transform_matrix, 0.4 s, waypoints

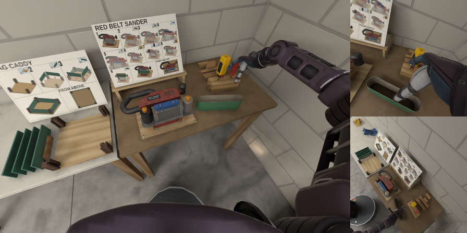R 642 -247 237, -3 38 -93, 100 8 0, 81, tips 13 -10 103, 19 89 105, 5 90 105, -9 34 55, -18 33 50. Base. Head 2 56. Camera 123 -1 633, 56 2 -83, 4 -100 0
matrix: -0.074 0.997 -0.032 0.642 0.923 0.080 0.375 -0.247 0.377 -0.002 -0.926 0.237; gripper: 0.081; thumb: 0.013 -0.010 0.103; index: 0.019 0.089 0.105; middle: 0.005 0.090 0.105; ring: -0.009 0.034 0.055; little: -0.018 0.033 0.050
base: 0.000 0.000 0.000
head: 0.039 0.971

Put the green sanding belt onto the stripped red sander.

matrix: -0.074 0.997 -0.032 0.638 0.924 0.081 0.375 -0.249 0.376 -0.001 -0.927 0.194; gripper: 0.068; thumb: 0.013 -0.001 0.104; index: 0.019 0.081 0.106; middle: 0.005 0.079 0.105; little: -0.018 0.033 0.049
